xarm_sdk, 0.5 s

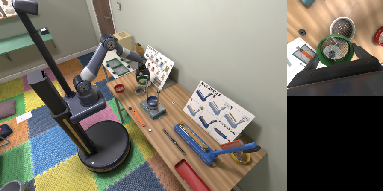R 573 -22 116, -1 0 -100, -92 39 1, 103. Base. Camera 18 -979 1051, 34 60 -72, 83 -55 -6
arm.set_servo_cartesian([573.2, -22.4, 115.8, 179.6, 0.0, -113.0])
arm.set_gripper_position(794)
base.move(0.0, 0.0, 0.0)

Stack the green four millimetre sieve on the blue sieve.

arm.set_servo_cartesian([599.7, -140.4, 140.2, 179.7, -0.4, -114.0])
arm.set_gripper_position(695)
base.move(0.2, -0.2, 0.0)
